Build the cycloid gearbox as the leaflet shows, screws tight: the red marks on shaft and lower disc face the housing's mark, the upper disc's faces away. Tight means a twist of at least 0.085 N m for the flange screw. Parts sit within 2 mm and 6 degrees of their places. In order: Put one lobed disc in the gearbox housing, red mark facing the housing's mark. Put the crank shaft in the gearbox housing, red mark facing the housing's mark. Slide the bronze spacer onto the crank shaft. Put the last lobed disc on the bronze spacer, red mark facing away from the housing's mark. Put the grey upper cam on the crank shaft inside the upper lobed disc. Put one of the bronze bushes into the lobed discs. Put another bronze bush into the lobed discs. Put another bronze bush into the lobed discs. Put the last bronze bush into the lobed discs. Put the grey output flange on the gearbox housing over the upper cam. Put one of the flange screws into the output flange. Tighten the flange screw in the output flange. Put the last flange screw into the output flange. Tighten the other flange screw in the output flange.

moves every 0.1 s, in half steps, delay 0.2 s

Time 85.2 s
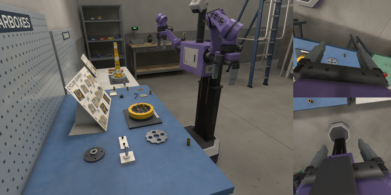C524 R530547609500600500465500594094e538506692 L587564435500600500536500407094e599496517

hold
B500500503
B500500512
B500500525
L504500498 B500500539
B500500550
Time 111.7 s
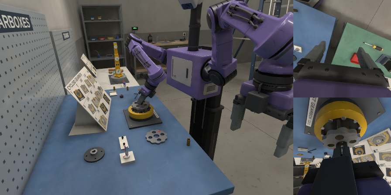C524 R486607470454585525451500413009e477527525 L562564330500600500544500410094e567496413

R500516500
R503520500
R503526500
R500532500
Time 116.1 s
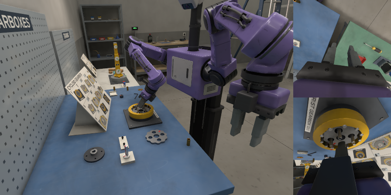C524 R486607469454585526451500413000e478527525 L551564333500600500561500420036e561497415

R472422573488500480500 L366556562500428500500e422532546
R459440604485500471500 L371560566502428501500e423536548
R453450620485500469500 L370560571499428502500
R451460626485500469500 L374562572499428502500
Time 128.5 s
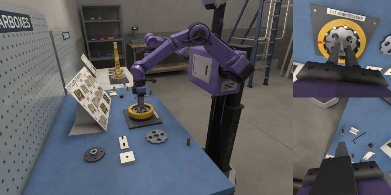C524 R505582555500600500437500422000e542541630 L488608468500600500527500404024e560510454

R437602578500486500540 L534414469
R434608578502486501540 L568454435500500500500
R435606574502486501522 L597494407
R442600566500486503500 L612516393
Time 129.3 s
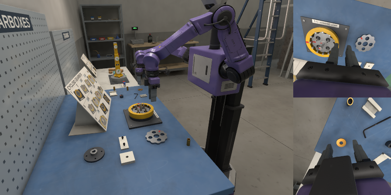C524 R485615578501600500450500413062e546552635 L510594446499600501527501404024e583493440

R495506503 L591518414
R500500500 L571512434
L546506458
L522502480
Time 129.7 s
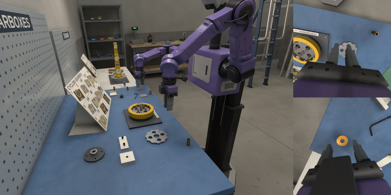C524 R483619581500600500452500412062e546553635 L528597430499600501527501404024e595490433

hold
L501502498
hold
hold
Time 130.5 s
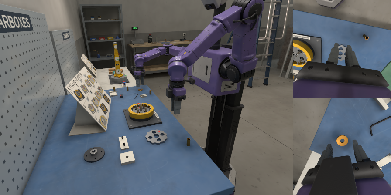C524 R483620581500600500452500412062e546553635 L532598426500600500527500404024e597490432

R498542499
R500524500
hold
hold
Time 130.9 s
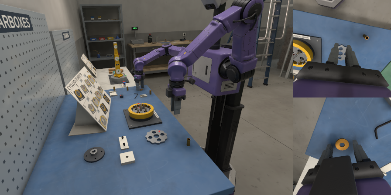C524 R482628581501600500451501413062e544553634 L532598426500600500527500404024e597490432

R500500500
R500500500500500500460
R500500500500500500460
R500500500500500500460
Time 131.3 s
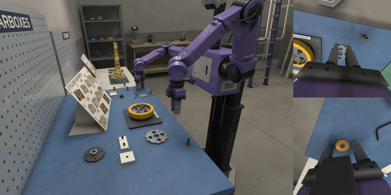C524 R482628581501600500451500413060e544553634 L532598426500600500527500404024e597490432

R500500500500500500490
R500500500500500500490
R500500500500500500490
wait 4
R500472497
R500444487500496500500
R503428447500488500500
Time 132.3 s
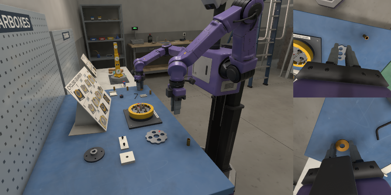C524 R482628581501600500451500413040e544553634 L532598426500600500527500404024e597490432

R506436403500478500500
R507448365500472500500
R506456350500470500500
R507462346500470500500e419458413
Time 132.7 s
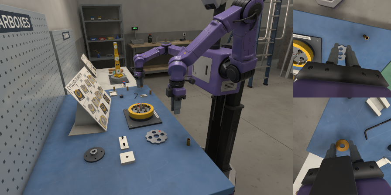C524 R483617571500600500458500409040e538547629 L532598426500600500527500404024e597490432

R508464345499470502500
R509466343497468500500
R508468342497468500500
R508472342498468499500
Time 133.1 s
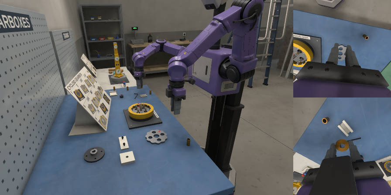C524 R484610544500600501476501403040e524539612 L532598426500600500527500404024e597490432

R508476342497470500500
R506478340497470500500
R508478339497468500500
R508482339499468502500
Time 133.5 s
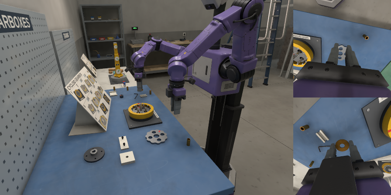C524 R485605516501600501495501400040e515535590 L532598426500600500527500404024e597490432

R508486342499468502500
R507492349499472502500
R507498362497474500500
R505502389497478500500
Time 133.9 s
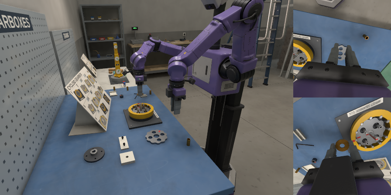C524 R487602488501600501514501401040e513535563 L532598426500600500527500404024e597490432

R503506419497484500500
R502504454
R498502480499496502500
R498500496
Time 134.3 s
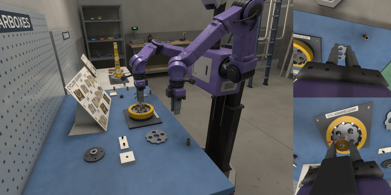C524 R488602469501600501526501404040e516538547 L532598426500600500527500404024e597490432

hold
hold
R502506501499500502500
R503512503
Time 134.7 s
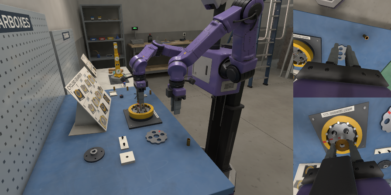C524 R488602468500600501527500404040e516538546 L532598426500600500527500404024e597490432

R503516503
R500516503
R499516502
R500520500
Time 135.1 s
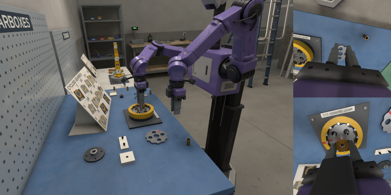C524 R488604468500600500527500404040e515539547 L532598426500600500527500404024e597490432

R500528500
R500536500
R500542500
R500542500
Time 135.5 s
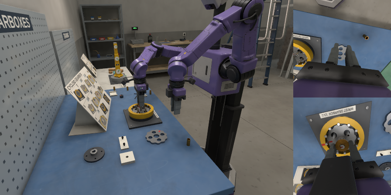C524 R488609468500600500527500404040e515542547 L532598426500600501527500404024e597490432

R500538500
R500530500
R502518501
hold
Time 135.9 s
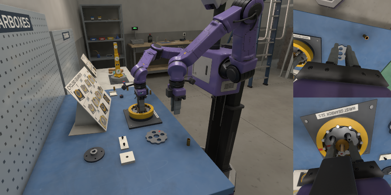C524 R488616468500600500527500404040e514545546 L532598426500600500527500404024e597490432

hold
hold
R500504500498500499511
hold
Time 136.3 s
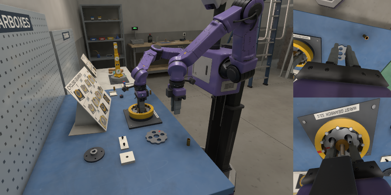C524 R488617468499600500527500404040e514546546 L532598426500600500527500404024e597490432

R500502500
hold
R500480500 L488510495502498491530
R500444500 L466528487507496477500
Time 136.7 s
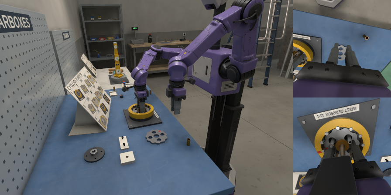C524 R488617468500600500527500404051e514546547 L532598426500600500527500404024e597490432

R500406500 L443548478512494458500
R498386499 L424564472517494446500
R501400524 L421568473518492445500
R506428568 L427564475517494449500
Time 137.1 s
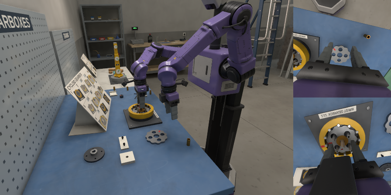C524 R488604468500600499527499404051e515539548 L524605423521598507530500405054e578500428

R513462615 L443550481514494459500
R515484646 L458536488510496469500
R516498658 L474522494507498482500
R516506658 L487512497
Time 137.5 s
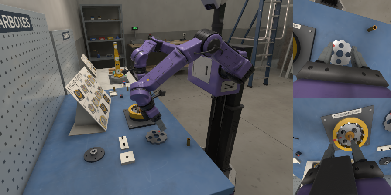C524 R489595484499600499528499404051e514532565 L512614419547587517534500406054e557523425

R517510653 L495504496501500498500
R518512656
R518512656
R516512658
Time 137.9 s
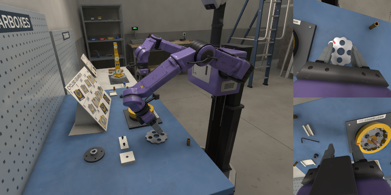C524 R492596511499600498527499404051e517531592 L511616418550585519534501406054e554528425

R516512652
R516510642
R514508619
R511506593
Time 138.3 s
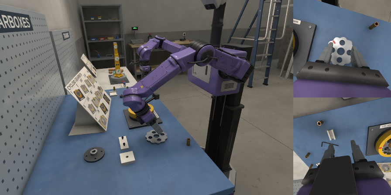C524 R495598538499600498527498404051e528535616 L511616418550585519534500406054e554528425

R507504560 L500500500
R503502531
hold
hold
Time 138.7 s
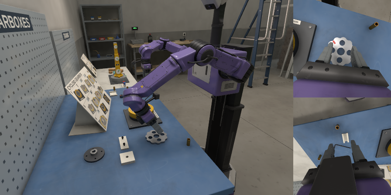C524 R496598551500600499527499404051e536539625 L511616418550585519534500406054e554528425

hold
hold
L502522501
L502542501
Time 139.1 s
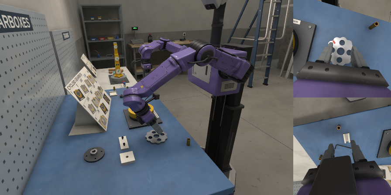C524 R496598551500600499527499404051e536539625 L511616418550585519534500406054e555528425

L503552500498500499500
L498544499
L500526500
R502500501
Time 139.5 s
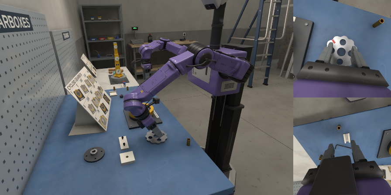C524 R496598551500600499527499404051e536539625 L511623418550584518534500406054e553532425

hold
hold
hold
L498500499500500500460
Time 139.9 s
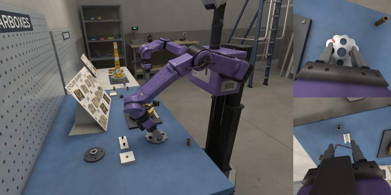C524 R496598551500600499527499404051e536539625 L511625418550585518534500406054e552533425

L500500500500500500460
L500500500500500500460
L500500500500500500490
L500500500500500500490
L500500500500500500490
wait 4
L500472500500502500500
L500448503500508500500
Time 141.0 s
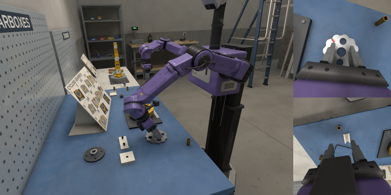C524 R496598551500600499527499404051e536539625 L511625418550585518534500406041e552533425

L495432512500530500500
L492434522500552500500
L487444534500568500500e499470538
L483452538500572500500
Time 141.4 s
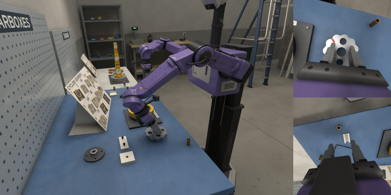C524 R496598551500600499527499404051e536539625 L510616420552585510520500402041e553528428

L481458541500574500500
L480460543500574500500
L478462544500574500500
L477464546500574500500
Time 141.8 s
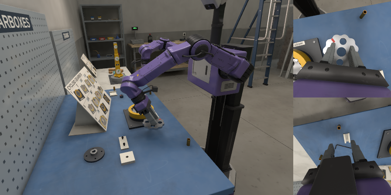C524 R496599551500600499527499404051e536539625 L507608427551585486475500403041e553523435

L476466547500572500500
L476466547500572500500e511474527
L474468549500572500500
L475470552501574498500
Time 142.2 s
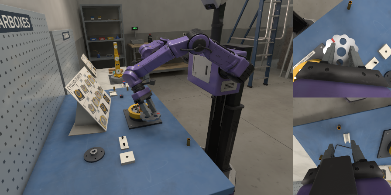C524 R496599551500600499527499404051e536539625 L502603435540585465435500424041e555518443

L472474555501574498500
L471476556500574500500
L471478556500572500500
L471482559500572500500e512484502
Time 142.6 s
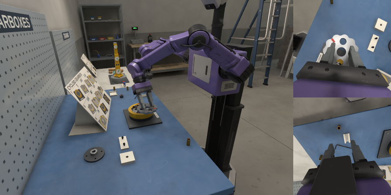C524 R496598551500600499527499404051e536539625 L497598444521585451408500461041e557514446

L471486559500574500500
L470494561500574500500
L470502561500574500500
L473508561500570500500
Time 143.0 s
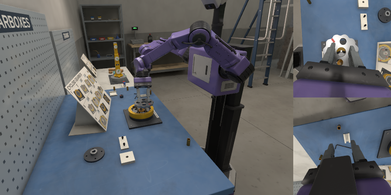C524 R496598551500600499527499404051e536539625 L492596454497585447400500506041e559512447

L477514552502560501500
L484514541503548500500e496510481
L491510524503528500500
L498504509500512500500
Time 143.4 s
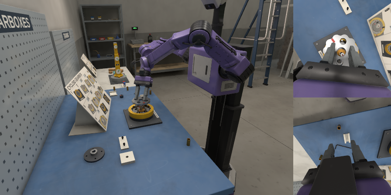C524 R496599551500600499527499404051e536539625 L487598464477585452410500543041e558512445

hold
hold
L502496501500500500500
hold
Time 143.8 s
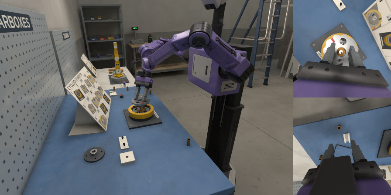C524 R496598551500600499527499404051e536539625 L487599465474585453412500548041e558513444

hold
L501510498
L501524498
L503536497
L501536498500502500500
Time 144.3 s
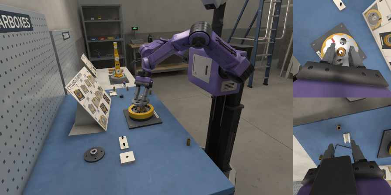C524 R496598551500600499527499404051e536539625 L487600465474585453413500548041e557514444

L501528498
L502522501
L502514501
L502510501
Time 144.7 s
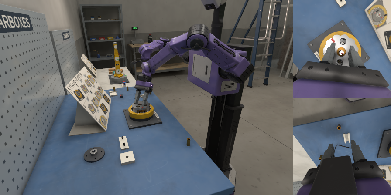C524 R496599551500600499527499404051e536539625 L487607465474585454413500549041e556516445

L502504501
L503504500500500500510
L503500500500500500506
hold
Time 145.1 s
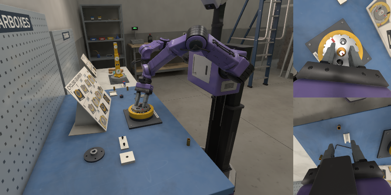C524 R496599551500600499527499404051e536539625 L487609465474585454413500549041e555517445

L500500500
hold
hold
hold
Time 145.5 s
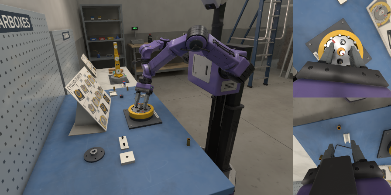C524 R496598551500600499527499404051e536539625 L487609465474585454413500549047e555517445

hold
R461512493500520500500 L502460501e512484489
R422526487500542500500 L501422498e525468482
R383540480500562500500 L505390494503500500500e540454474
R369544479500570500500 L515398482505500497500e547454463
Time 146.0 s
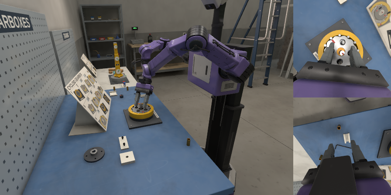C524 R493599551500600499522499402051e533539622 L487606465474585454413500549047e557514444

R362546478502574501500 L550432453516500490500e557460423
R362546478502574501500 L583476423526500485500e571474379
R370546477500570503500 L608512400535498480500e585494349
R383542477500562503500 L617528392536498478500e596516346
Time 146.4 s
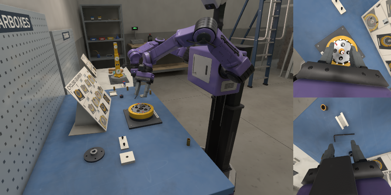C524 R470607547501600500480500402051e521539609 L492590461476588459413500549047e566507432

R408534482500550503500 L619532393536498478500e606536349
R431524489500536503500 L618530398535500477500
R461512496499522504500 L612528404534500479500
R483504499 L603522412531500479500
